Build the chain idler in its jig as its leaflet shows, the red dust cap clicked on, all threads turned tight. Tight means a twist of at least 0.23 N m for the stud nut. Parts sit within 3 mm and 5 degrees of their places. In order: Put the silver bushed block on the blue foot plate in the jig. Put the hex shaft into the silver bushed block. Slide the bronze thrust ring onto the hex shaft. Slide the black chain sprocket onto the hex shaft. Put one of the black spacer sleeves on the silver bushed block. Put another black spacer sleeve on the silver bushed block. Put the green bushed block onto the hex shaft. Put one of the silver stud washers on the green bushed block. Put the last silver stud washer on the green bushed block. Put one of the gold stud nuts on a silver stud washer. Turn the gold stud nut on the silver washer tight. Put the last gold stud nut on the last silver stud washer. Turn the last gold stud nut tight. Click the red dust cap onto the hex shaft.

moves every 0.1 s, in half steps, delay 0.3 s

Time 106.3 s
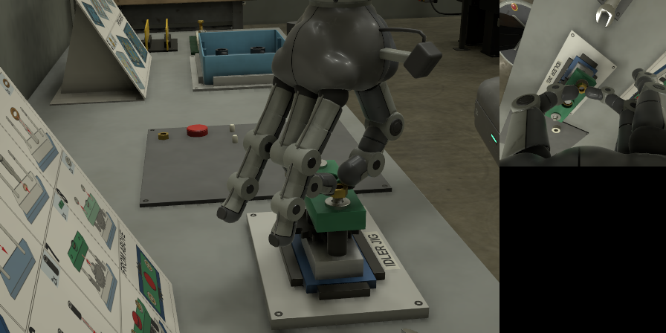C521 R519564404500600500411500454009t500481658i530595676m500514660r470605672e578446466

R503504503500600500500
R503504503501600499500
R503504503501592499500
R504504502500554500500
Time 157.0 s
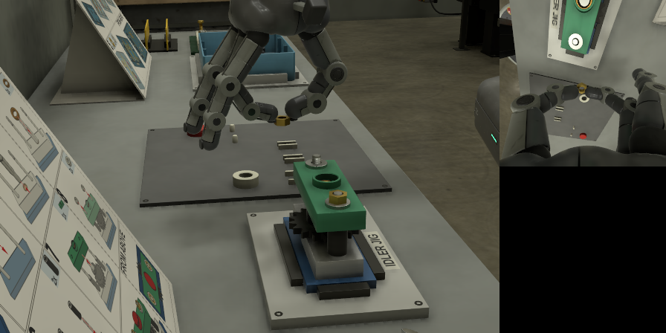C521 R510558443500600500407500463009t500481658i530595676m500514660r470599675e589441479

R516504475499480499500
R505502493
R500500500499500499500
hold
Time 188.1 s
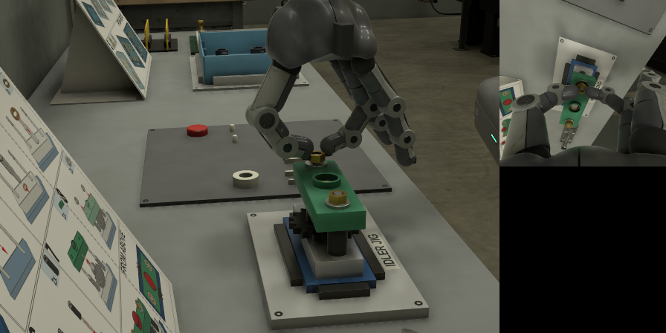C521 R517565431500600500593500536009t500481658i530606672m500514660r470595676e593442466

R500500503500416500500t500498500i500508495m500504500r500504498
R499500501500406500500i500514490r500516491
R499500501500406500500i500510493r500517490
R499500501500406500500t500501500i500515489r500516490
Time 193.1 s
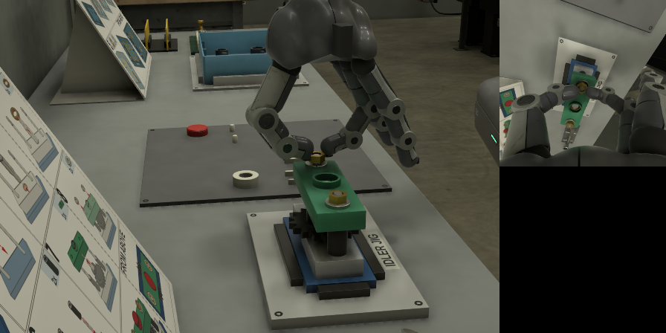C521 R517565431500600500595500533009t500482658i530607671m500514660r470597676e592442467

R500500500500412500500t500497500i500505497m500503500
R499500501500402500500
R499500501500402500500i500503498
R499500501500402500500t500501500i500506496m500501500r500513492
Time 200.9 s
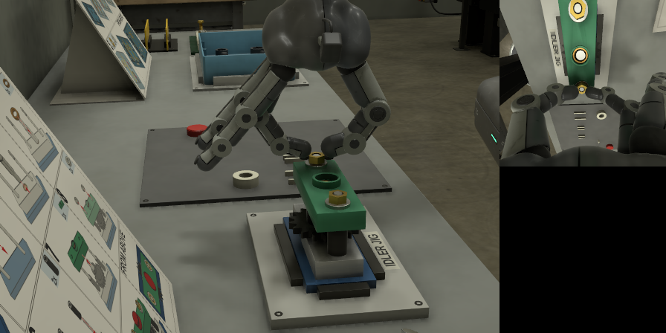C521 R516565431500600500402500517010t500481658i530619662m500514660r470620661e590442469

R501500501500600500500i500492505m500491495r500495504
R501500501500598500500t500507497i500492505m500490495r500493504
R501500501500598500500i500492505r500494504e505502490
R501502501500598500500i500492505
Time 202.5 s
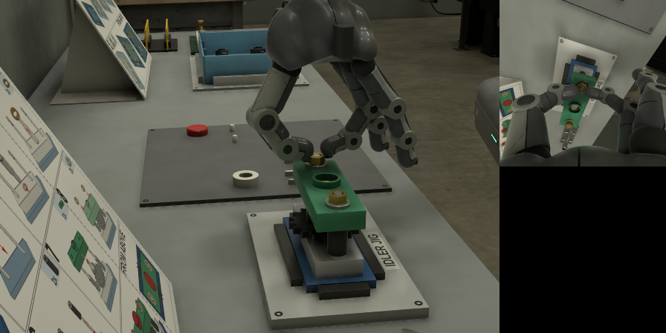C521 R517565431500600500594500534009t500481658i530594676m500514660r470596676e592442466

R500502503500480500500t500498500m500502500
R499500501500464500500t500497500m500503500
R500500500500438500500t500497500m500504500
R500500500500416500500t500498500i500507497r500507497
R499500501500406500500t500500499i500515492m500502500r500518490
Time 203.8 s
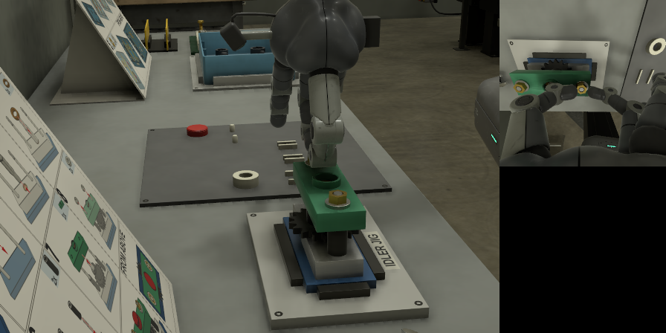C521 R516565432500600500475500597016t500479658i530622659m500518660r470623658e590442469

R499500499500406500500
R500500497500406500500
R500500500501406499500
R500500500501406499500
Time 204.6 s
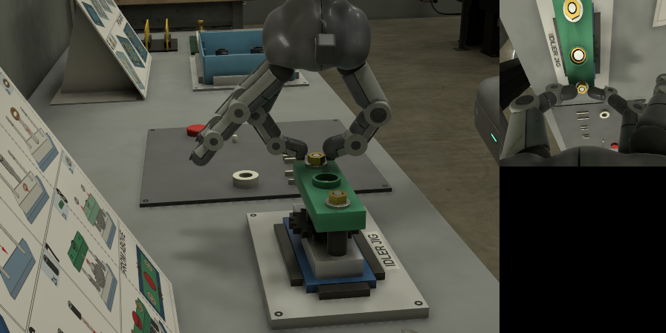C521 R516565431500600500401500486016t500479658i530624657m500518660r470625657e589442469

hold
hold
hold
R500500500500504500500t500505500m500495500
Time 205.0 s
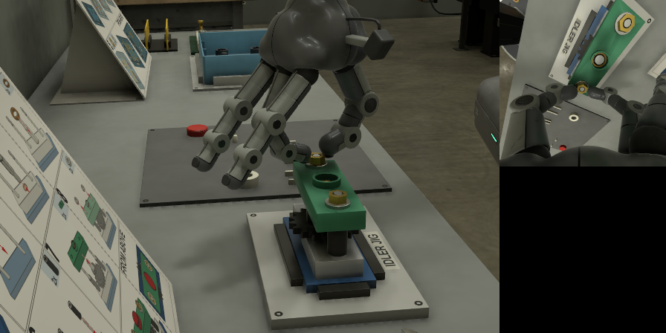C521 R516565431500600500417500444016t500479658i530624657m500518660r470625657e589442470

R500500500500508500500
R500500500500518500500t500502500m500495500
R500500500500534500500t500500499m500499499
R500500500499562499500t500502498i500498502m500496498r500498502
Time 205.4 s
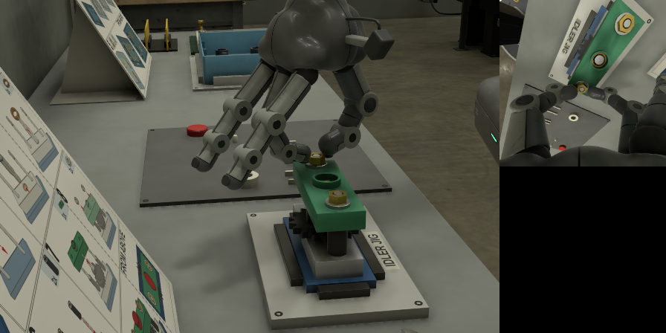C521 R516565431500600500416500446012t500481658i530624657m500516660r470625657e589442470

R500500500500586500500t500503498i500494505m500496497r500493506
R500500503500596500500i500493506m500495497r500493506
R500500503500596500500t500504498i500492506m500494497r500492506
R500500503500596500500i500492506m500493497r500492506
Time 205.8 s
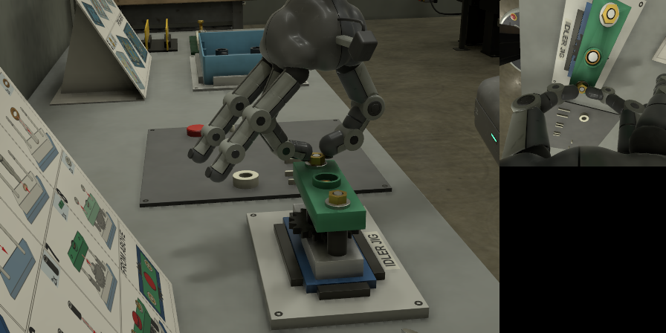C521 R516565431500600500402500480010t500481658i530624658m500514660r470624658e589442470

R501500501500596500500t500505498i500492506r500492506
R501500501500596500500t500506497i500492505m500492496r500492505e506502492
R501502501500596500500i500492505m500491496r500492505
R501502501500596500500t500507496i500492505m500490495r500492505
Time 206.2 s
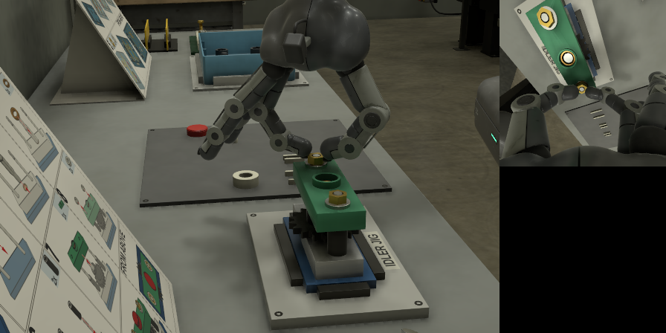C521 R516565431500600500414500552009t500481658i530614665m500514660r470614665e590442469

R501502501500596500500i500492505r500492505
R501502501500596500500i500492504r500493504
R501502501500596500500
R500502500501598499500i500496502r500497501
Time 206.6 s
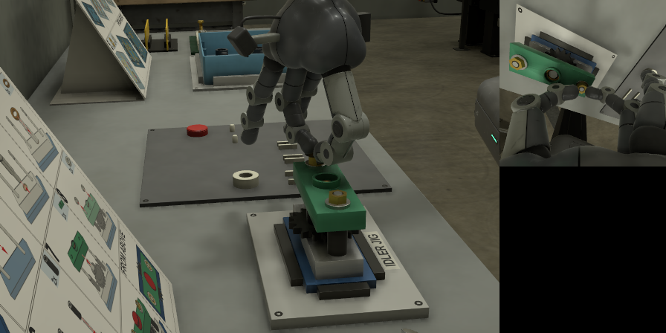C521 R517565432500600500472501596009t500481658i530604672m500514660r470604672e591442468

R500502500501598499500i500497501r500497501
R500502500500596500500
R501502501500570500500i500498501r500497501
R500502503500530500500
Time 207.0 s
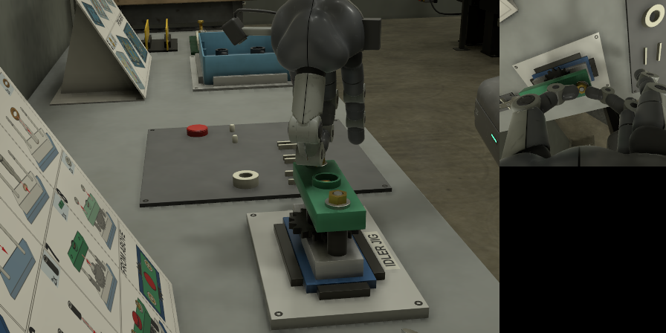C521 R517565431500600500545500589009t500481658i530597675m500514660r470598675e591442467

hold
hold
Rt500505498m500493497
R500500503500494500500t500501499m500498499
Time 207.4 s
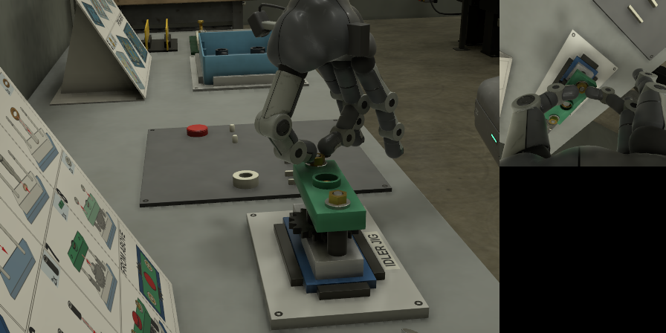C521 R517565431500600500577500563009t500481658i530595676m500514660r470595676e592442467

R500500503500482500500t500499500m500501500
R499502501500468500500t500497500m500503500
R499502501500446500500t500497500m500504500
R500500500500424500500
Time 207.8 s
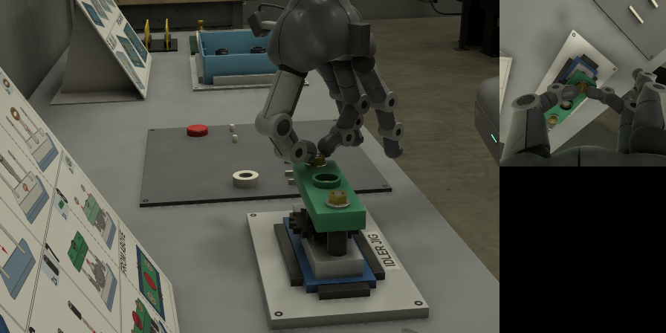C521 R517565432500600500573500568010t500481658i530595676m500514660r470595676e592442467

R500498500500416500500t500499500i500507496m500502500r500507497
R500498500500414500500i500512493r500513494
R499500501500414500500t500501500i500517490r500519489
R497500500500420500500i500516490r500516490
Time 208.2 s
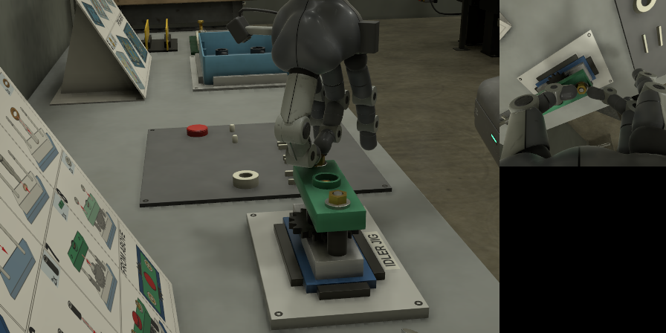C521 R517566432500600500530500595016t500478658i530596676m500518660r470596676e591442468

R499500499500452500500i500513491r500514490
R500500500500484500500i500511492r500511491
Ri500508494
Ri500506495r500505496
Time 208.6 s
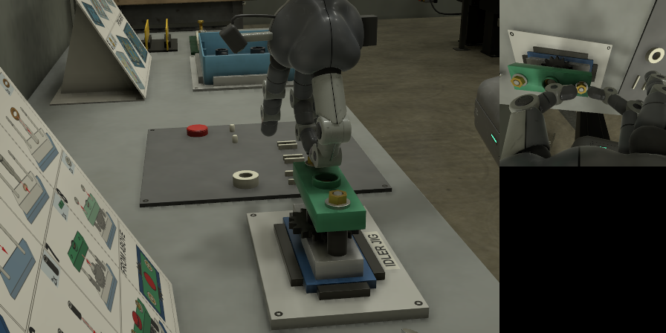C521 R516566432500600500476500597016t500479658i530615664m500518660r470616664e590442468

Rt500505500m500496500
Ri500502498m500495500
Rt500505500m500495500
Rt500499499m500495500
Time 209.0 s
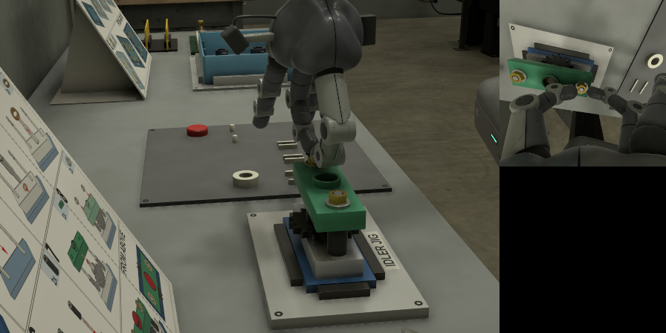C521 R516566432500600500475500597014t500480658i530623658m500517660r470625657e590442468

Rt500503497i500499501m500494497
Rt500511493i500496504m500484490r500496503
Rt500518489i500493506m500475482r500493506
Rt500520487i500492506m500472479r500493506
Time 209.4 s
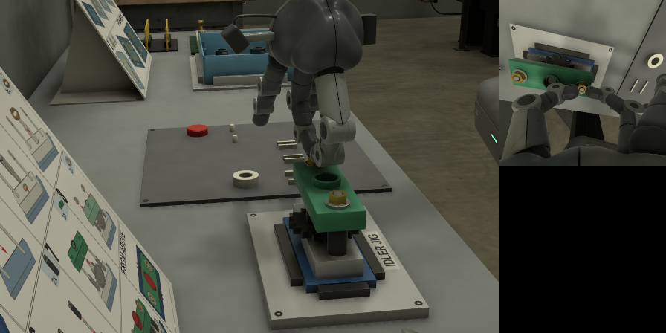C521 R516565432500600500475500597010t500480659i530624657m500514661r470625657e590442469

R500500500500504500500t500521487i500492506m500471479r500492506
R500500500500520500500i500492506r500492506
R501500501500540500500i500492505r500492506e505500493
R501502501500564500500i500492505r500492505
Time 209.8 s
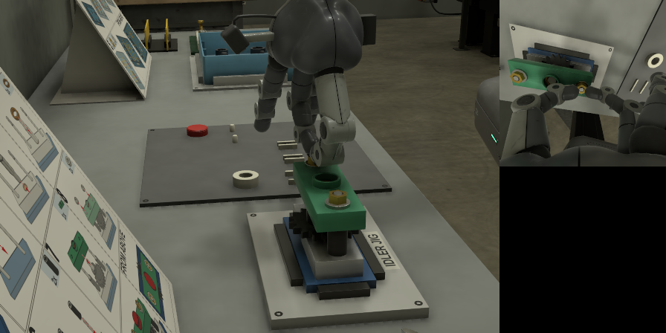C521 R516565432500600500476500597009t500481658i530616664m500514660r470617664e590442469

R501502501500580500500i500492505r500492505
R501502501500572500500i500492505
R501502501500558500500i500492505r500494503
R501502501501552499500i500492504
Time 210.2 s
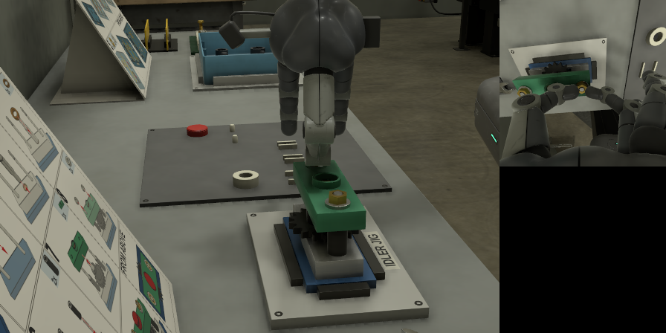C521 R517565432500600499521500598009t500482659i530606670m500514661r470606671e591442468

R500502500501550499500r500495502
R500502500500550500500r500495502
R501502501500550500500i500498501r500495502
R501502501500550500500
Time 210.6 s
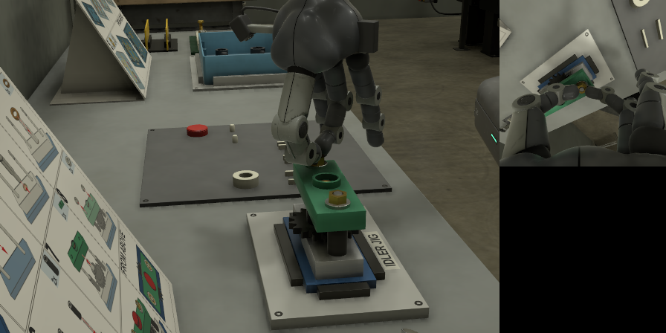C521 R517565431500600500559500581009t500482659i530597675m500514661r470600674e591442467

R500502500500550500500
R500502500500550500500
R500502500501548499500
R500502500501530499500
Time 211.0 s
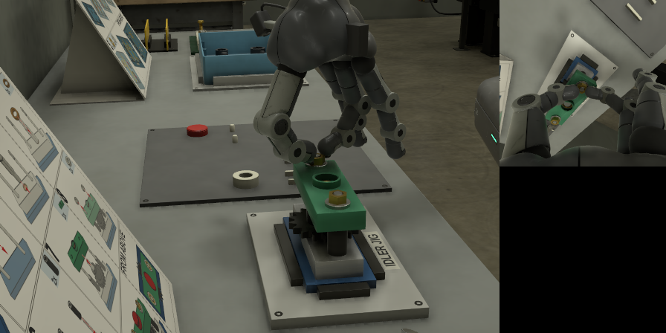C521 R517565431500600499584501554009t500482659i530595676m500514661r470596676e592442467

R501502501500512500500
hold
hold
R500502500501500499500t500515491m500476485
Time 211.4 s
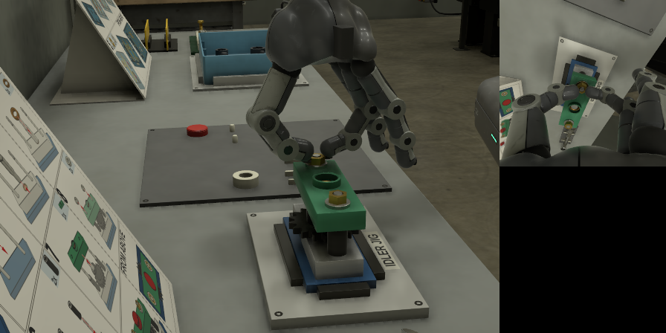C521 R517565431500600500594500534009t500482659i530595676m500514661r470595676e592442467

R501502501501496499500t500505497m500491495
R501502501499486499500t500499500m500501500
R500502503499472499500t500498500m500502500
R499502501500446500500t500496500m500504500
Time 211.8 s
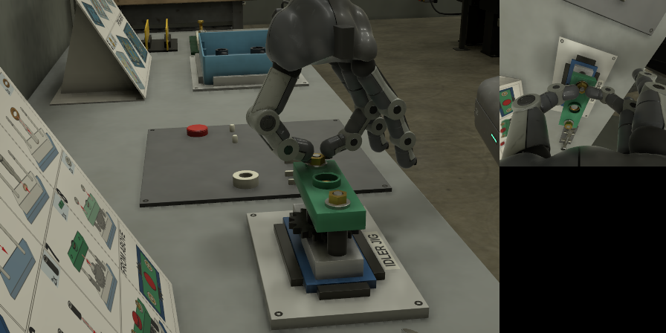C521 R517565431500600500593500536009t500482659i530595676m500514661r470595676e592442466

R500500500500424500500t500496500m500505500
R500500500500414500500
R499500501500412500500t500499500i500510495r500510495
R499500501500412500500t500501500i500517491r500519489
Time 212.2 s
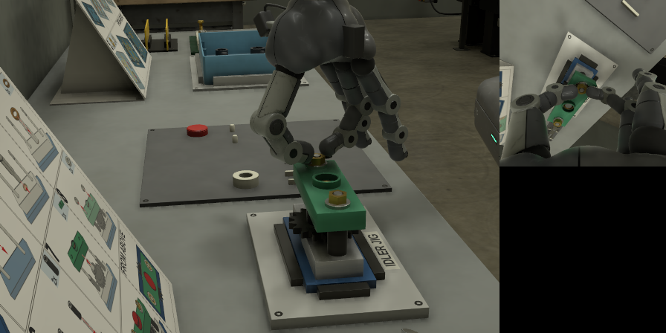C521 R517566432500600500573500568015t500478659i530595676m500517661r470595676e591442467

R500498500499418501500i500522486r500520488
R500498500499450501500t500502499r500518488
R500500500500484500500i500512490r500511491
Ri500508493m500499500r500507494
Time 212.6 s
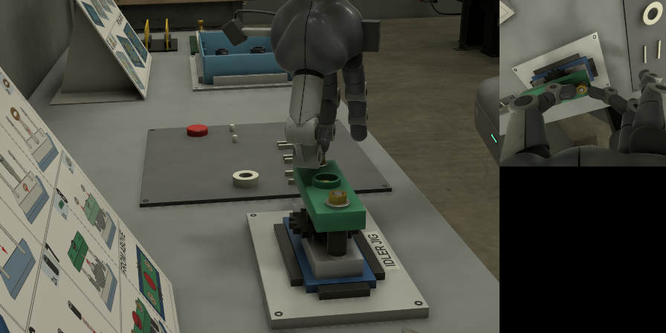C521 R517566432500600500515500599018t500478659i530611668m500519661r470611667e591442468

hold
Rt500504500i500503497m500495500r500505496
Rt500505500i500502499m500494500
hold
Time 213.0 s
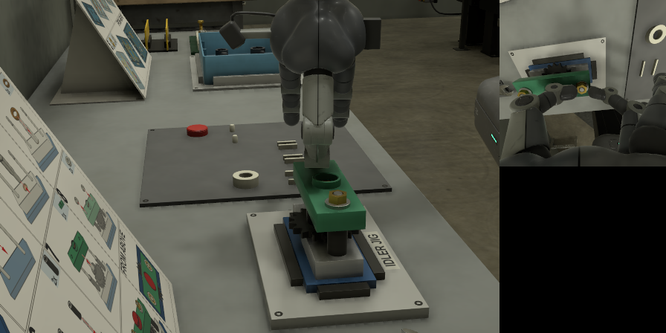C521 R517566432500600500508500600016t500479658i530623658m500519660r470620661e591442468

Rt500499500m500494500
Rt500503498i500498502m500493496r500501499
Rt500510493i500496504m500483489r500498502
R500502500500502500500t500510494i500494505m500487491r500496503
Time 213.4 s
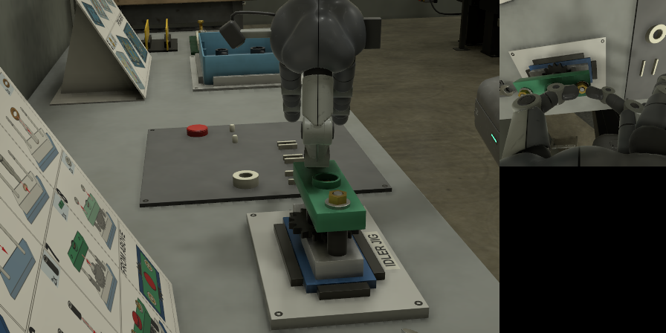C521 R517565432500600500508500600010t500481659i530625656m500514661r470623659e591442468

R500500500500518500500t500511494i500494505m500485491r500496504
R500500500500536500500i500494504m500484491r500496503
R500502500500542500500t500512493i500494505m500483490e505502490
R500502500500544500500i500493505m500482489r500497502
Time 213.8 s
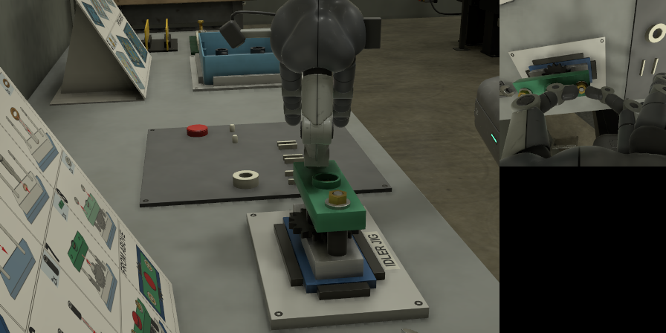C521 R517565432500600500514500599009t500481658i530619662m500514660r470617664e591442468

R501502499500544500500t500513492i500493505r500495503
R500502500500542500500i500498502m500480488r500495504
R501502501500526500500t500514492i500497502m500479487r500494504
hold
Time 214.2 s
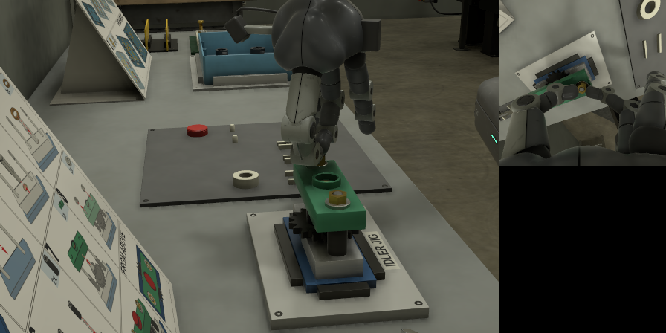C521 R517565432500600500545500589011t500481659i530611668m500515661r470614666e592442467

Rt500515491i500499501m500477486r500499500
Ri500498501m500477485r500498501
Rt500512493m500482489
Rt500504498i500499500m500493497r500499501
R500504500t500499500m500501500
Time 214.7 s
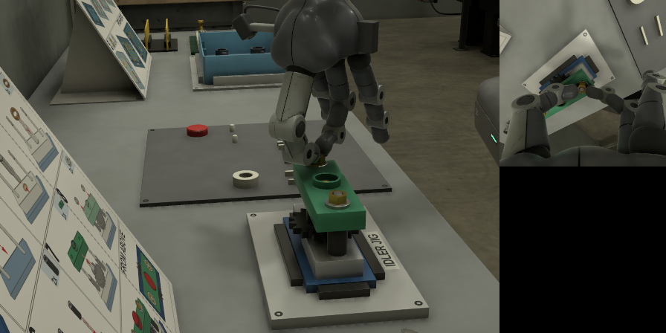C521 R517565432499600500555501584011t500481659i530607670m500515661r470607670e592442467

R500502500t500498500i500502499m500502500
R500498503t500496500m500504500
R498486507t500495500m500505500
R495474515t500489500i500507495m500512499r500508494
R482478543t500488499i500511492m500514499r500512491
R469490570i500511491r500513490
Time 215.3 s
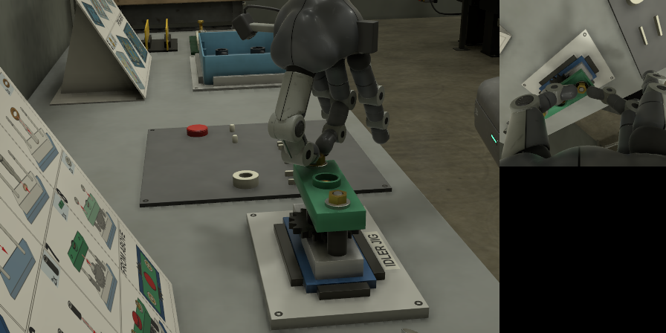C521 R517564432500600500555500584017t500477659i530609669m500518661r470607670e592442468

R462502587i500508493r500510492
R460506597i500505496r500506495
R460510600t500499500i500503497r500504497
R459514598i500503497
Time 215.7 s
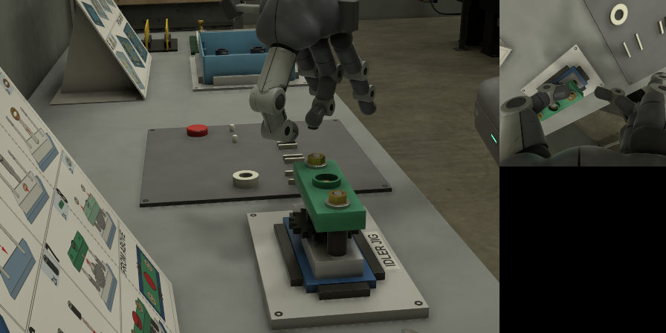C521 R511562446500600499555501584041t500467658i530618662m500531660r470621660e592441472

R459516595501498499500i500505496
R460516597
R460518597501500501500
R462518598i500505496
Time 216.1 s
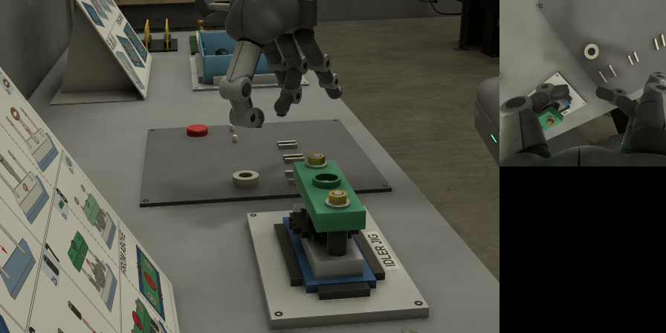C521 R502564467501600499554500584043t500465658i530618663m500532660r470625657e585443471

R460520597
R459520595i500502498
R462522596
R462522596
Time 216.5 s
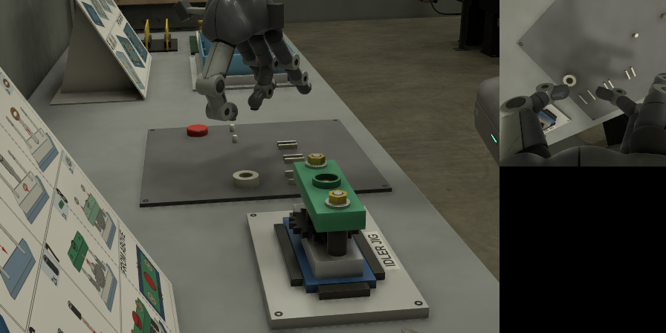C521 R493569489500600500554500584043t500465658i530624658m500532660r470625657e574446470

R460524597501498501500
R461526594
R462528593
R465528587
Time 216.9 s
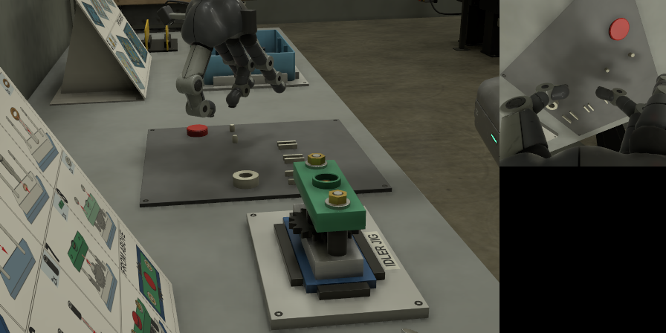C521 R484574510501600500553500585043t500465658i530625657m500532660r470625657e559453473

R470530569
R479528548
R490516525
hold
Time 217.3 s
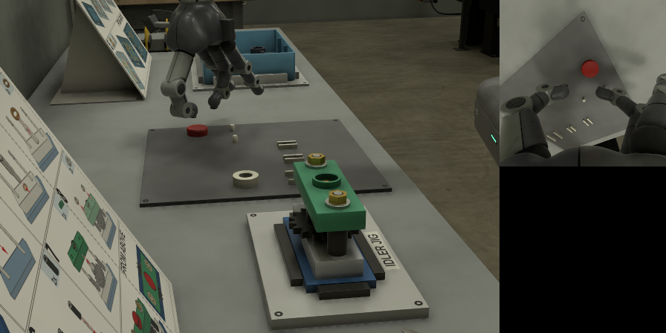C521 R477580529501600500553500585043t500465658i530625657m500532660r470625657e546461480

hold
hold
hold
hold
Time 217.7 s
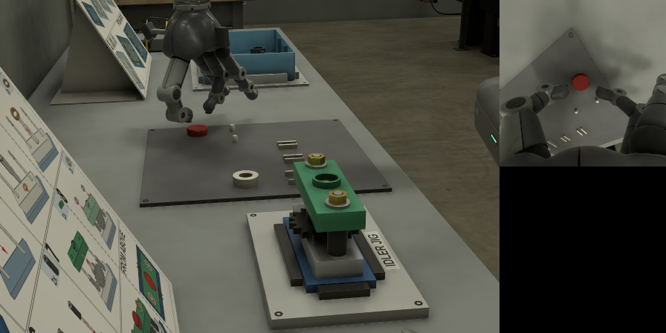C521 R476582532500600500553500585043t500465658i530625657m500532660r470625657e544463481

R499516499
R497530497
R497532497
R500524500e486512496
R501512501e490508495
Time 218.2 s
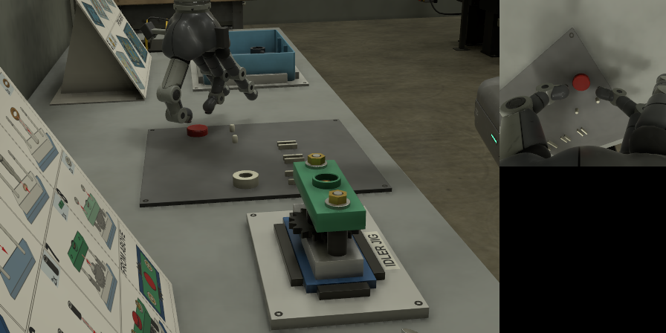C521 R475584532500600500553500585043t500465658i530625657m500532660r470625657e542464481

R500504500
hold
hold
Rt500506500m500496500
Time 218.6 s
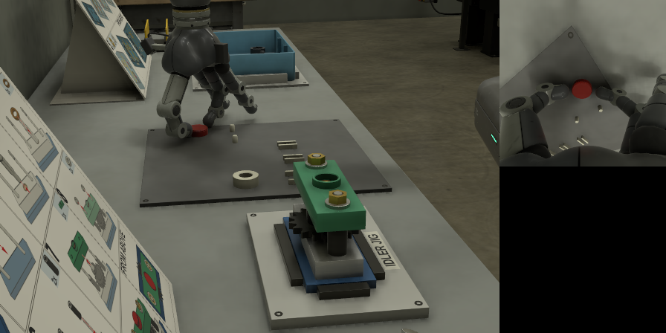C521 R475589532500600500553500585043t500465658i530625657m500532660r470625657e540466481

Rm500495500
Rt500506500m500495500
Rt500504500m500495500
Rm500495500
Rt500498500m500499500
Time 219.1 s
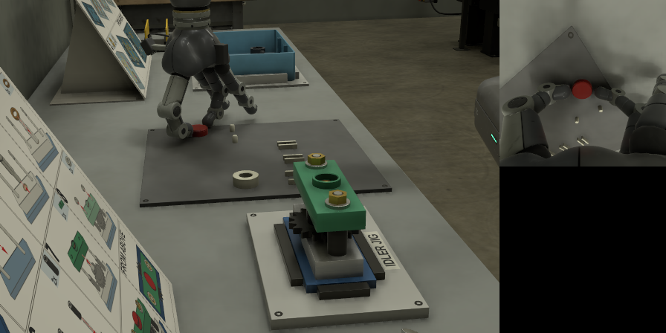C521 R475589532500600500553500585035t500470658i530625657m500529660r470625657e540466481

Rt500500499i500497502m500497498r500499501
Rt500502498i500493506m500494497r500495505
R500498500t500504498i500493506m500493497r500491508
R500492500t500505498i500492506m500493498
R500484497t500503499i500492506m500497499r500492506
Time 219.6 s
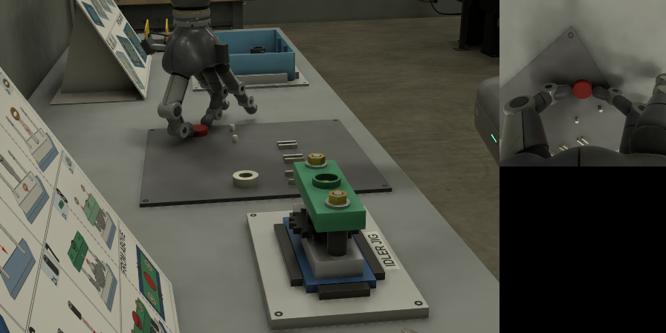C521 R475589532500600500553500585031t500471657i530622659m500525659r470623659e540466481

R505474488500502500500i500492506m500497499
R510466472499504501500t500504499i500492505m500496499r500496503
R520464447499506501500t500505499i500492505m500495499r500495503
R530464425499506499500t500506498i500493504m500494498r500494504
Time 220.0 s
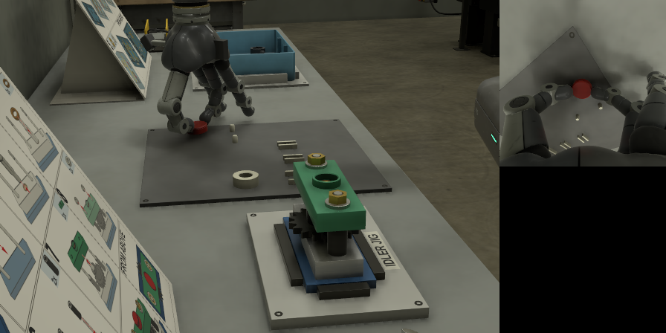C521 R475585531500600500554500584029t500471657i530612667m500524659r470613667e542464480

R535466410499506499500i500492505m500493498
R535468407499506501500i500493504r500494504
R535472404499506501500i500494503
R538474404499506499500
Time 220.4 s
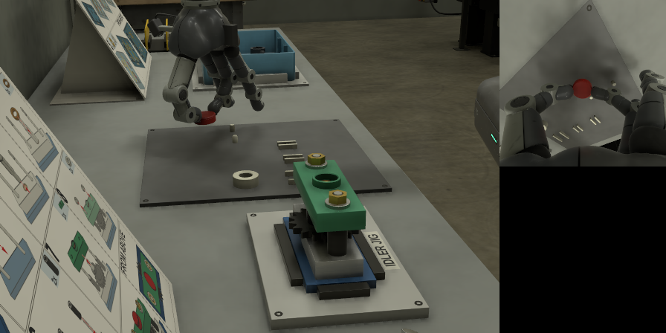C521 R481578515499600499558501582028t500472658i530603672m500524659r470607670e554456473

R537476403499506499500
R537476403497506500500i500497501
R537476403497506500500
R535476404499506499500
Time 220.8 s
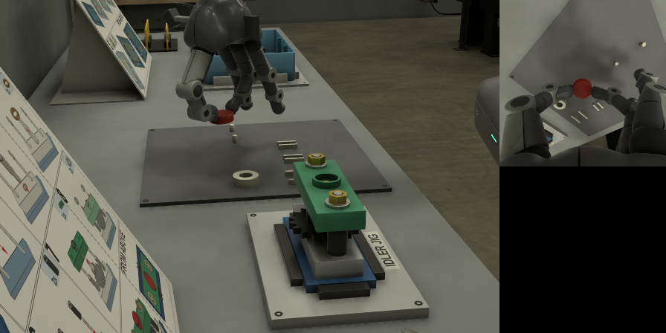C521 R489572494498600498562503579028t500472658i530597675m500524660r470603673e569448468

R537478403499506499500
R537480403497508500500
R537480403497508500500
R537480403497506500500
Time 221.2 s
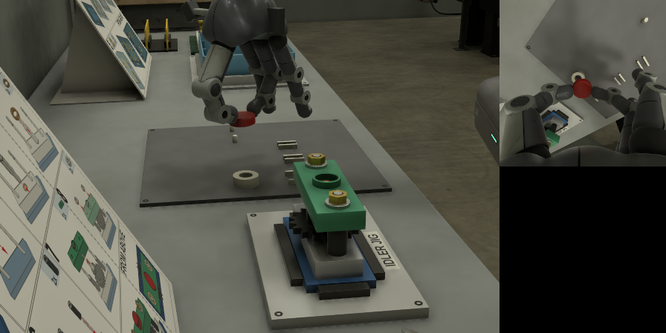C521 R497567473497600498565504576028t500472658i530595676m500524660r470603673e582444469

R537482403497506500500
R537482403499506501500
R537484403499506501500
R538486402497506500500
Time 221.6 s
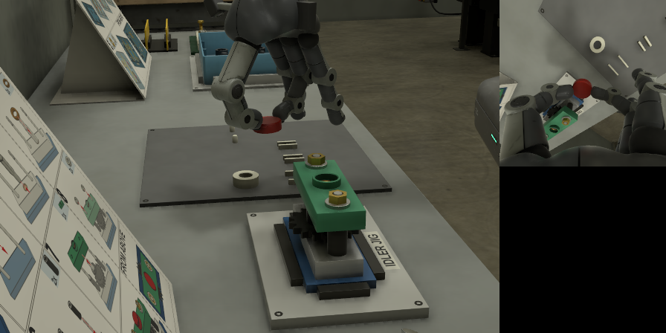C521 R506562451496600496570505572028t500472658i530595676m500524660r470603673e591442471

R538488404497506500500
R534492411499506501500
R528498429499506501500
R521506449497504500500
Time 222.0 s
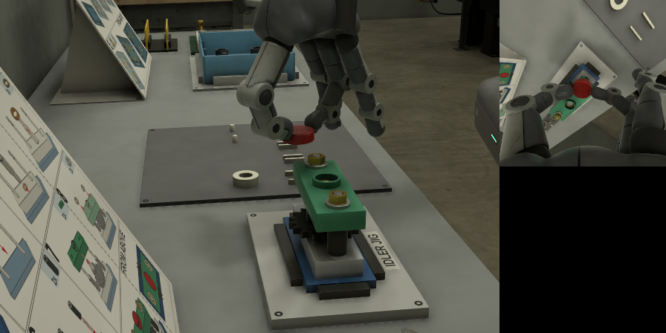C521 R514559430495600496573507568028t500472658i530595676m500524660r470603673e594441471

R510506472497502500500
hold
hold
R500498503
